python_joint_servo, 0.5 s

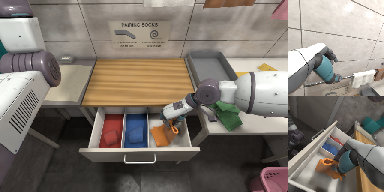R joints 106 60 -110 122 93 -38 -38, 497 -130 807, 0 -1 -100, -2 100 -1, 2, tips 24 42 155, 30 65 155, 6 64 154. L joints 96 15 1 91 50 -95 34, 845 183 1445, 23 -71 -67, -95 0 -32, 52, tips 21 -22 153, 30 -94 155, 6 -95 154. Torso joints 453. Base. Head 0 52. Camera 205 0 1403, 62 0 -79, 0 -100 0
right.servo_j([1.846, 1.045, -1.912, 2.136, 1.624, -0.655, -0.668])
right.gripper.move(0.002)
right.move_thumb(0.024, 0.042, 0.155)
right.move_index(0.030, 0.065, 0.155)
right.move_middle(0.006, 0.064, 0.154)
left.servo_j([1.681, 0.269, 0.014, 1.582, 0.868, -1.661, 0.594])
left.gripper.move(0.052)
left.move_thumb(0.021, -0.022, 0.153)
left.move_index(0.030, -0.094, 0.155)
left.move_middle(0.006, -0.095, 0.154)
torso.move(0.453)
base.move(0.000, 0.000, 0.000)
head.move(0.000, 0.906)

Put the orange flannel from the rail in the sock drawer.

right.servo_j([1.821, 1.042, -1.913, 2.113, 1.639, -0.651, -0.722])
right.gripper.move(0.000)
right.move_thumb(0.023, 0.057, 0.150)
right.move_index(0.029, 0.056, 0.153)
right.move_middle(0.006, 0.061, 0.153)
